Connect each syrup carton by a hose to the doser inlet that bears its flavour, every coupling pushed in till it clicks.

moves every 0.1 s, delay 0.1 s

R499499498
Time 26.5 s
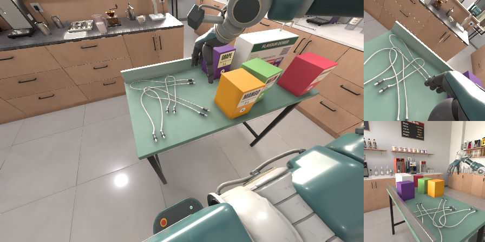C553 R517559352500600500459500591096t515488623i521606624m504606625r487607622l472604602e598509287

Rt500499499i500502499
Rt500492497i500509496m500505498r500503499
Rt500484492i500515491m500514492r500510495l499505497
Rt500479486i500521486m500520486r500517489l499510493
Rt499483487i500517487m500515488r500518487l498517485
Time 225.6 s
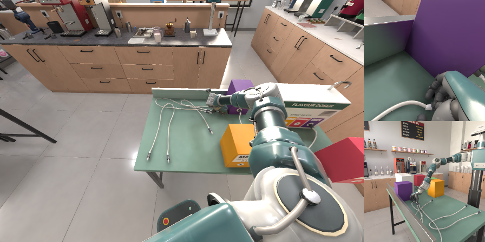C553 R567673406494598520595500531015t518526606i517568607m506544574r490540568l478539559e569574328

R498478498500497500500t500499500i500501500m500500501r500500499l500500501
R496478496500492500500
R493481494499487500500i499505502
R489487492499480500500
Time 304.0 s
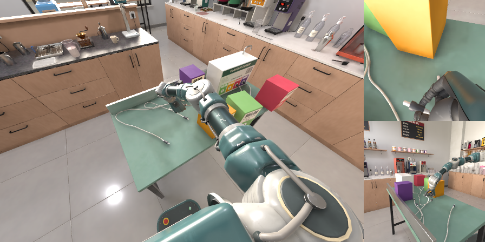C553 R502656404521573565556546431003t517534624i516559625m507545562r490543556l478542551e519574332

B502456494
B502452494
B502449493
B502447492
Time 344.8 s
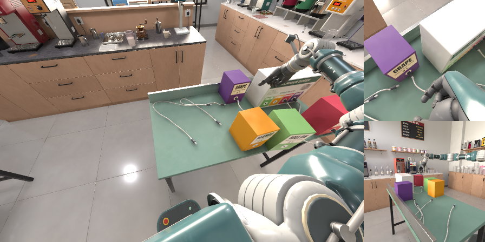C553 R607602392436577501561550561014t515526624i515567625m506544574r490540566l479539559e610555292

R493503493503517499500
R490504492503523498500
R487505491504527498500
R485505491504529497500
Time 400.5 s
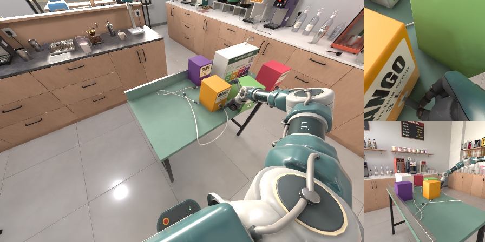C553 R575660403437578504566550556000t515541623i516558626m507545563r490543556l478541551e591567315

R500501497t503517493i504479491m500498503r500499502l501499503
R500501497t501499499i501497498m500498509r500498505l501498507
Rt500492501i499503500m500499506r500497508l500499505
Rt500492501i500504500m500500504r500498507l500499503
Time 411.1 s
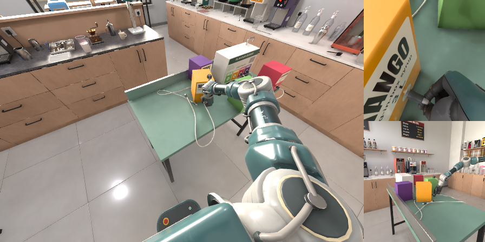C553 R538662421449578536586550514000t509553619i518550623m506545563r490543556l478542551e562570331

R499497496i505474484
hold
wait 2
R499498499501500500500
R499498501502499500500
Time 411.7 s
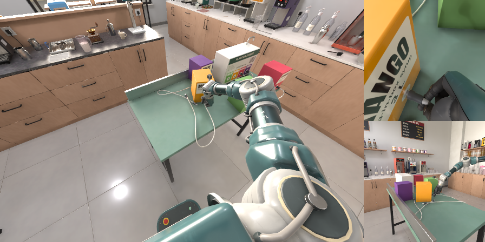C553 R538662421449578536586550514000t509553619i518550622m506545563r490543556l478542551e563570330

R498498503
R498498505
R497497507
R496497508
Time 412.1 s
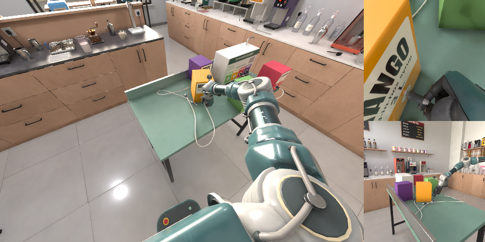C553 R538662422449578536586549515000t508553618i518550622m506545563r490543556l478542551e561571331

R496497509
R496497509
R496496509
R495495510
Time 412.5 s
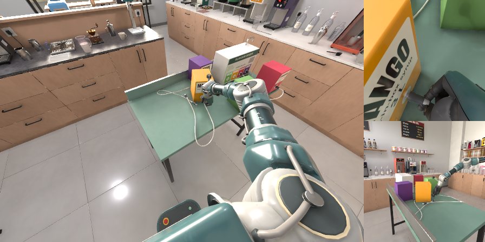C553 R538663425449578536586549514000t508553618i518549622m506545563r490543556l478542551e558573332

R495495510
R495495510
R496496508
R497495507
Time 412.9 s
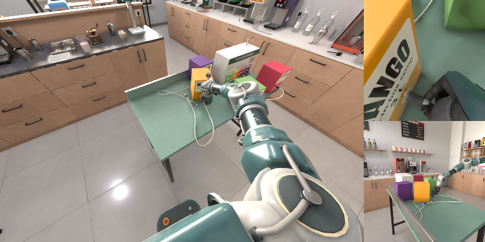C553 R537662427449578536586550515000t508553618i518549622m506545563r490543556l478542551e554576332

R497496507
R497496507
R497496507
R497496507
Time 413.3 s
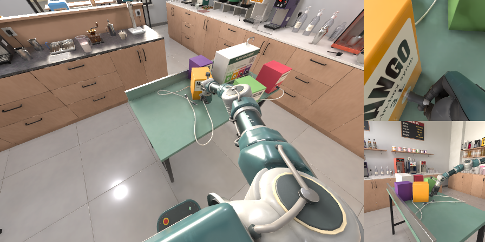C553 R536662430449578536586550515000t508553618i518549622m506545563r490543556l478542551e549579332

R497496506
R497496503e469515497
Re477511497
hold
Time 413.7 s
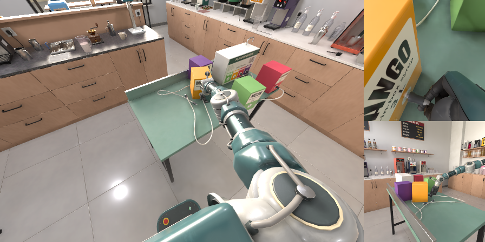C553 R536663432449578536586550514000t508553618i518548622m506545563r490543556l478542551e539585332

hold
hold
R498494500e524486503
R499496493e546476505
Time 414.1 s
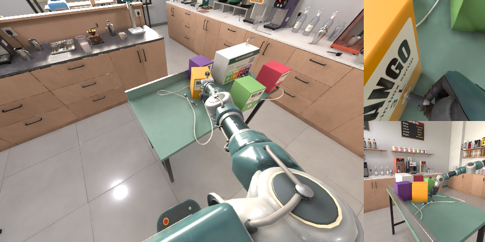C553 R536662432449578537586550514000t508553618i518548622m506545563r490543556l478542551e536586331

R502496488500500500500
R502497487t510519490i504478487
Rt508503498i501492495m500498503r500500503l500500501
Rt506482505i498511502m500499508r500499504l501498506
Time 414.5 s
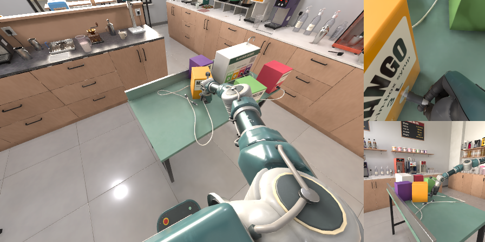C553 R536663429449578537586550514000t509553618i518548622m506545563r490543556l478542551e550578331

R499498493t506474506i497519504m500499507r500498508l501498507
Rt507472506i497522505m500500505
Rt506482504i498517503m500500502l500499504
R500499498t501494500i499504500m500500502r500499503l500500502
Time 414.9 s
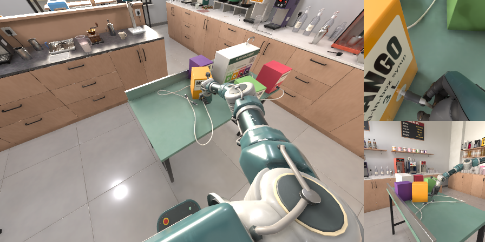C553 R536662429449578536586549514007t514532624i515564625m506544570r490541563l479540558e552577332

Rm500500502r500500502l500500501
R501495496t500501500i500498500m500500502r500500501
R503489493m500500502
R505482489502499496500m500500502
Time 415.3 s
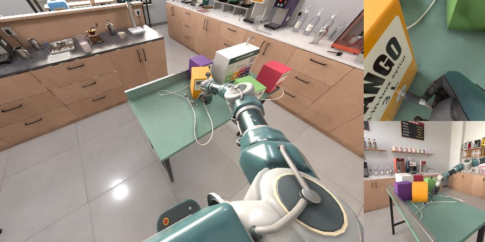C553 R537662428449578536586549514015t515526624i515569625m506543572r490540566l479539560e553576332

R506477482504495487500
R504479480504494484500e520474498
R502487487
R500496495501499497500
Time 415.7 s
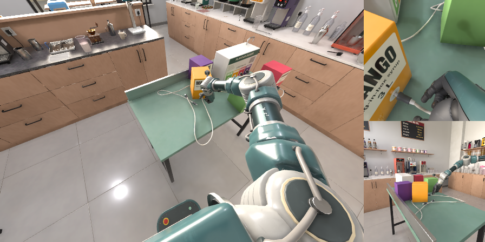C553 R539655423458583538591537520014t515526624i515568626m506543574r490541566l479539560e562565332

hold
hold
R499499498
hold
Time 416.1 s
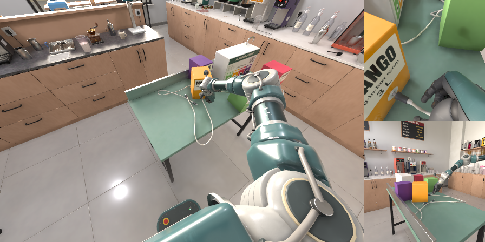C553 R540654422460584538592534521014t515526624i515568626m506543574r490541566l479539560e563564331

hold
R500499498
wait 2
R499499497
hold
B500499500
R499499497 B500498500
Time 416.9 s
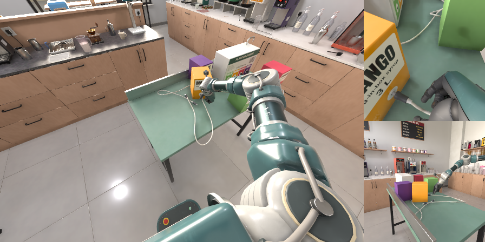C553 R540654422460584538592534521014t515526624i515568626m506543574r490541566l479539560e563564331

R499499496 B501497501
R499499495 B501496501
R498499495 B501496501
R498499495 B501495501
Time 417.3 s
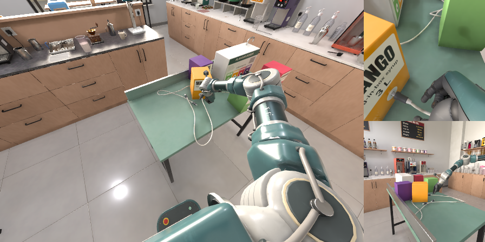C553 R539654421460584538592534521014t515526624i515568626m506543574r490541566l479539560e564564331

R498498494500501500500 B501495502
R497498494 B502494502
R497499494 B502494503
R497499493 B502493503
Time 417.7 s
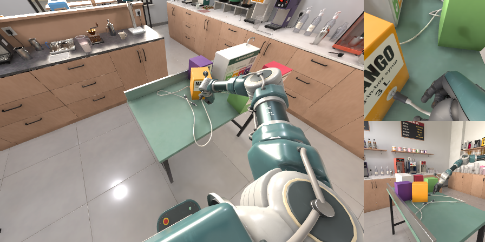C553 R538654420460584538592534521014t515526624i515568626m506543574r490541566l479539560e564563331

R497499493 B502492503
R496498492500501500500 B502492502
R496498492 B502491502
R496499491 B502491503
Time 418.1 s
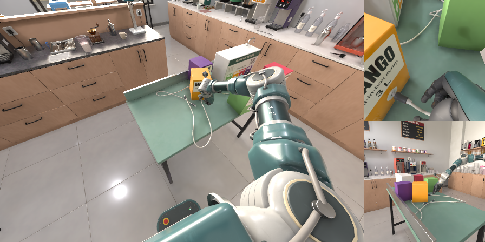C553 R537654417461584538592534520014t515526624i515568626m506543574r490541566l479539560e565562330

R496499491 B502490504
R496499491500501500500 B503489504
R495499490 B503488504
R495499490 B503488504
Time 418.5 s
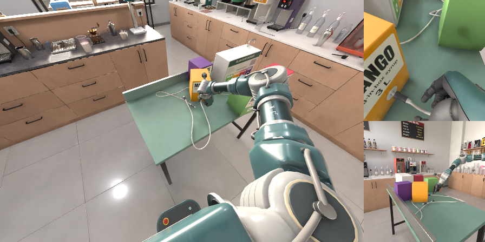C553 R536654414461584539592534519014t515526624i515568626m506543574r490541566l479539560e567561330

R495499490500501500500 B503488504
R495498489 B503488504
R494499489 B503487504
R494499489500501499500 B504486505
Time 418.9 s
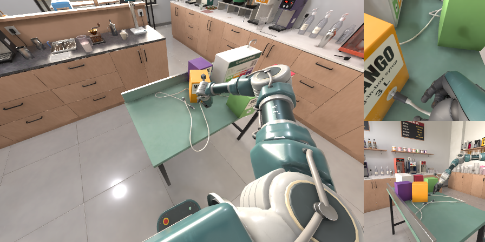C553 R534654411461584539592534518014t515526624i515568626m506543574r490541566l479539560e568560329

R494499488 B504486505
R494500488500501500500 B504486505
R494500488 B503485505
R494498487500501500500 B504484505
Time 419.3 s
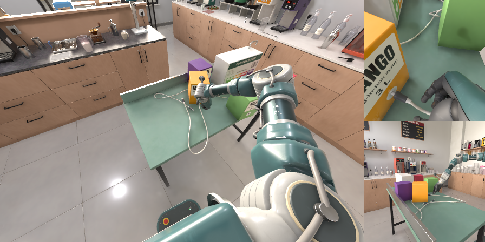C553 R532654406462584540593534516014t515526624i515568626m506543574r490541566l479539560e569560329

R494498488500501500500 B504484505
R494499488500501500500 B504484505
R493500488500501500500 B504484505
R493499487500501500500 B504484506
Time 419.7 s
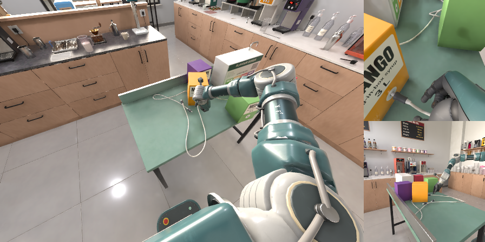C553 R529654402463584540593534515014t515526624i515568626m506543574r490541566l479539560e569559329

R493499487500501500500 B504484506
R492499486500501500500 B504483506
R492499486500501500500 B505483505
R492499487500501500500 B505482505
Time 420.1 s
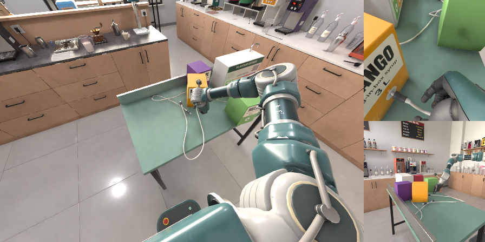C553 R527654397463584541593534514014t515526624i515568626m506543574r490541566l479539560e570559329

R492499487500501500500 B505482506
R492499487500501500500e496497502 B504482506
R493499486500501500500e496496502 B504483506
R492499486500501500500e496499502 B504482506
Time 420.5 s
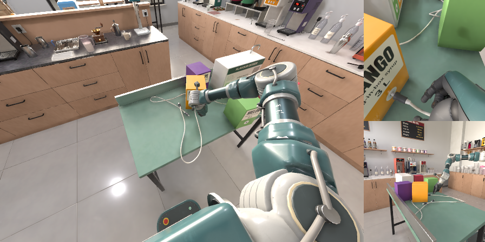C553 R524654392464584541593534512014t515526624i515568626m506543574r490541566l479539560e569558329

R492499486500502500500e498502501 B505482506
R492499487 B505482506
R492499487500501500500 B505482506
R491499487500501500500 B504482506
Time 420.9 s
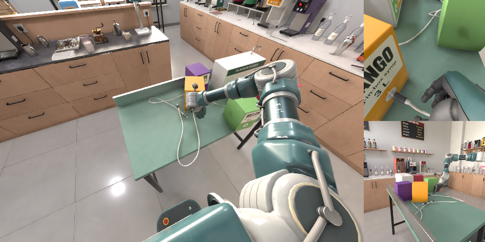C553 R521653387465584542593534510014t515526624i515568626m506543574r490541566l479539560e569556329

R491499486 B504482506
R492500486500501500500 B504483506
R492499487500501500500 B505483506
R492500487500501500500 B505482506
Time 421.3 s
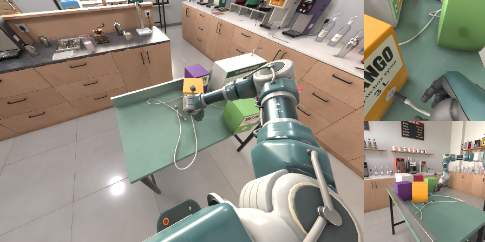C553 R517653382465584542593534509014t515526624i515568626m506543574r490541566l479539560e568557330

R492499487500501500500 B505482506
R492500487500501500500 B504483506
R492499488 B504483506
R491499487500501500500 B504483506
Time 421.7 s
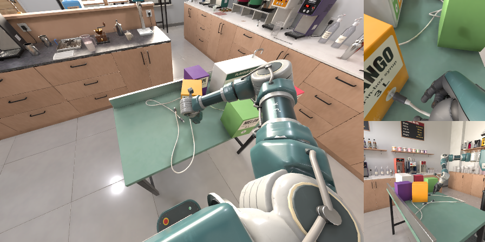C553 R514653377466584543594534507014t515526624i515568626m506543574r490541566l479539560e566557330

R492499488500502500500 B504483505
R493500489 B504484505
R492499488500501500500 B504484505
R492499488 B504484506
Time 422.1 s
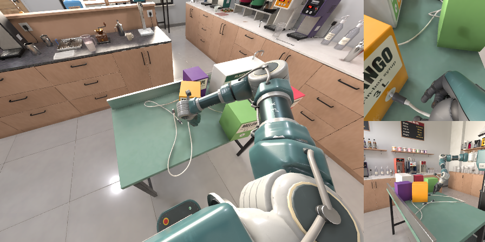C553 R511653373467584543594534506014t515526624i515568626m506543574r490541566l479539560e565558331

R492499489500501500500 B504485505
R492499489 B504485505
R493499489500501499500 B504486505
R493500489 B504486505
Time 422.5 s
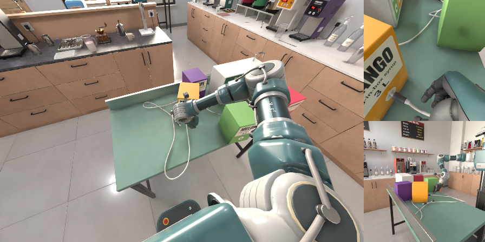C553 R508653369467584544594534505014t515526624i515568626m506543574r490541566l479539560e563558331

R493500490500501500500 B504486505
R493499490 B503486504
R494499491500501500500 B503487504
R494499491500501500500 B503488504
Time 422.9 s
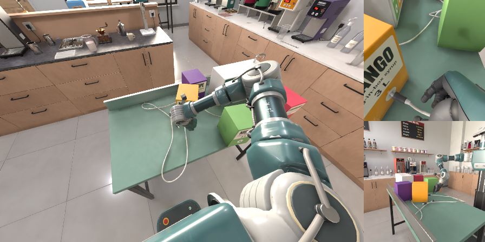C553 R506653365468584544594534503014t515526624i515568626m506543574r490541566l479539560e561559332

R493499491 B503488504
R493500492501501500500 B503489504
R494500492 B503489504
R495499492500501500500e493497502 B503490504
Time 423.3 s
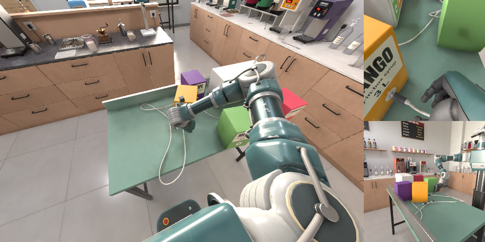C553 R503653362469584545594534502014t515526624i515568626m506543574r490541566l479539560e559559333

R495499492e495499501 B502490503
R495499493e496499501 B502491503
R496500493e496501501 B502491503
R496500494500501500500e496501501 B502492503
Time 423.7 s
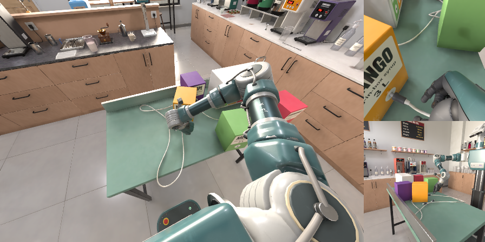C553 R501654359469584545594534501014t515526624i515568626m506543574r490541566l479539560e556560334

R496499495e499503500 B502493502
R496499495e498503500 B502493502
R496500494e498503500 B502494502
R497499495e497501500 B501494502
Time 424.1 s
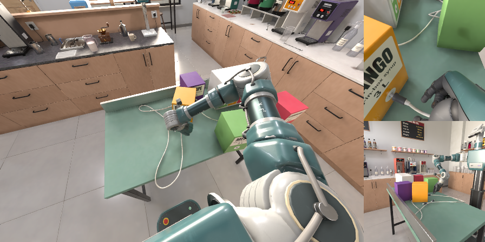C553 R500654358469584545594534500014t515526624i515568626m506543574r490541566l479539560e555561334

R497500496 B501495501
R497499496 B501496501
R498499496500501500500 B501497501
R498499497 B501497501
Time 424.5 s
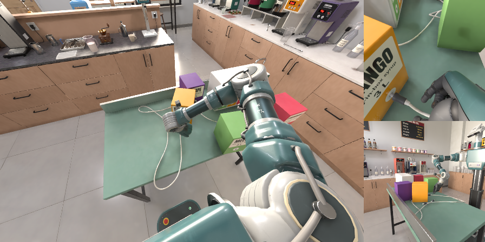C553 R499655356469584545594534500014t515526624i515568626m506543574r490541566l479539560e554562334

hold
R500500498
B500499501
R499499498
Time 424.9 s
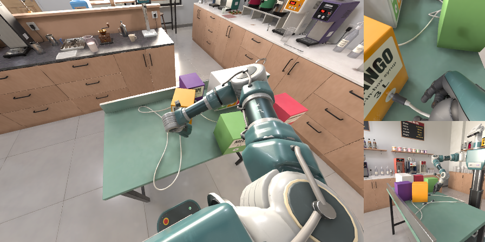C553 R499655356470584545594534500014t515526624i515568626m506543574r490541566l479539560e554562334

hold
hold
hold
R499501501500500499500t500503500i500496500
R499503504500501498500t500504499i500495499
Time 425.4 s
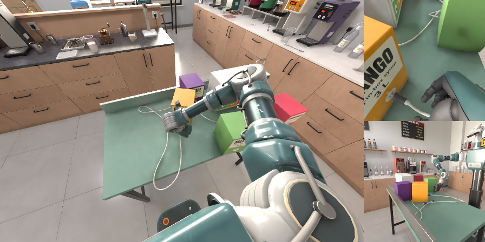C553 R499655356470584545594534500014t515526624i515568626m506543574r490541566l479539560e554562334

R499506508500502496500t501517495i502483495m500500498r500500498l500500498
R499507511500503495500t500501500i500498500m500500501r500500501l501500500
R499509512500503495500t501511497i502488497m500500499r500500499l500500499
R499509511500502496500t500493502i499507502m500500501r500500501l500500501
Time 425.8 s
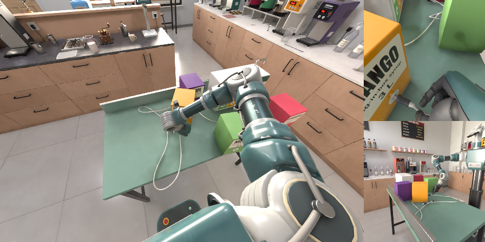C553 R499657360475585546596530497000t515537622i516556623m506543573r490540565l479539559e550564335

R500508507t500496501
R500506503t499493502
hold
R500501499
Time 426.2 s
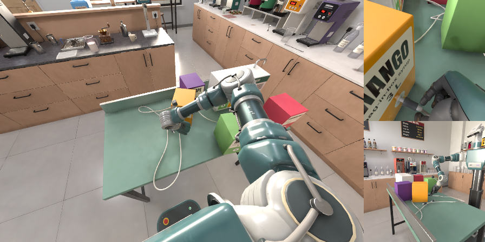C553 R499661363479586546596526495006t515532624i516562625m506543574r490540566l478539559e547566335

hold
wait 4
R499499500
hold
hold
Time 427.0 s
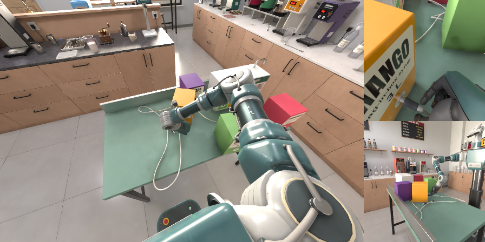C553 R499661364479586546596526495008t515530624i516563625m506543574r490540566l478539560e547566335

hold
R499499499
R498499499t500502500i500499500
Rt500505500i500497500
hold
Rt500504500i500497500
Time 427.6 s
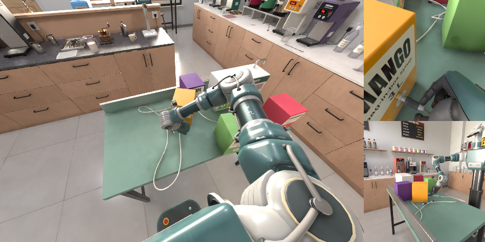C553 R498661364479586546596526496006t515532624i516562625m506543574r490540566l478539560e547566335

Rt500504500i500496500
Rt500504500
R499500499t500504500i500501500
Rt501503499i501496499
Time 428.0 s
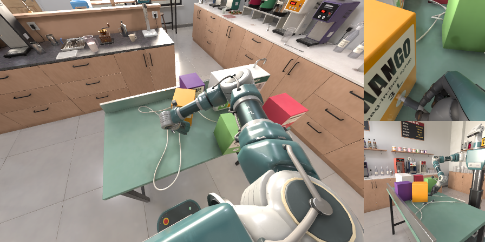C553 R498661364479586546596526495000t515537624i516559625m506543574r490540566l478539560e547566335

Rt501512496i502486496m500500498r500500498l501500498
Rt503520492i504478492m500500497r500500497
Rt503523490i505476489m500500497l501500497
Rt503524490i504476489m500500497r500500497
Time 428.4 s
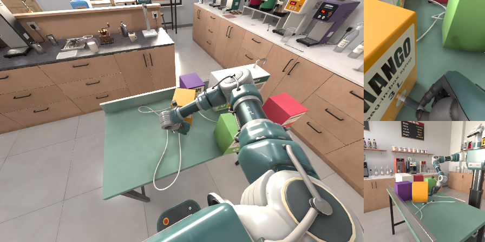C553 R498661364479586546596526495000t515538624i517557626m506543572r490540564l479539558e547566335

Rt502527488i503473487m500500497r500500497l501500498
Rm500500497l500500498
Rt504528487i506472486m500500497r500500497l500500498
R499499500t502522491i504478490m500500497l500500498
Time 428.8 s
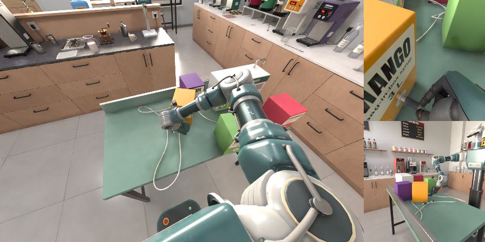C553 R498661364479586546596526495000t515539624i516557625m506544569r490540561l479540555e547566335

R499497505t502517494i503482493m500500497r500501497l500501498
R499496509t502519493i503480492m500500497l500501498
R499496509t503523490i505476489m500500497r500501498l500501498
Rt504527487i506472486m500501498l500501498
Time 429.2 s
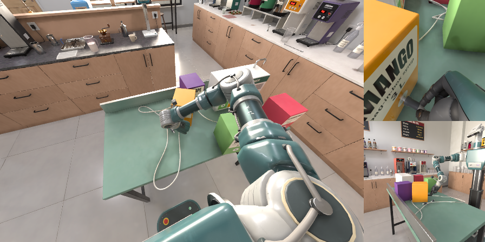C553 R498661365479586546596526495000t514539624i516558626m507544565r490541558l479540553e546566336

Rt505531485i507468484r499501499
Rt505534482i507465481m500501499l500501499
Rt506537479i508462477r499501499
R499498507502500500500t507538478i509461476r500502499
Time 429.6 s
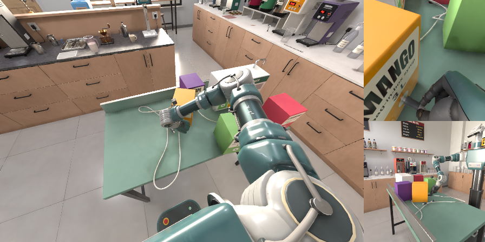C553 R498661366479587545596526495000t514540624i516557626m507545563r490542557l478541551e546566336

R499498509
hold
hold
R500498509
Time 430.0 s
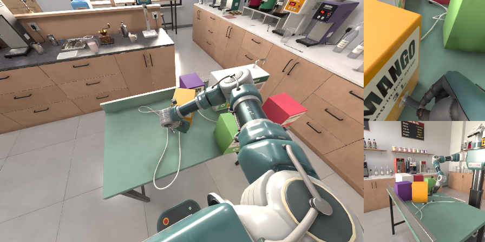C553 R498661367479587545596526495000t514540624i516558626m507545563r490543556l478542551e546566336

R500498511
R499498511
R499498511502500500500
hold
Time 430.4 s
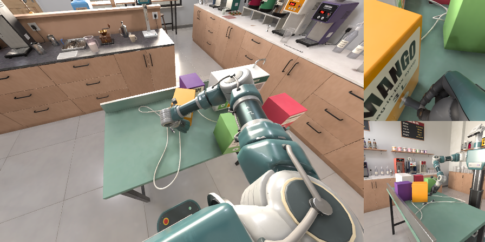C553 R498661367479587545596526495000t514541623i516558626m507545563r490543556l478542551e546566337

hold
R499497512
R499497514
hold
hold
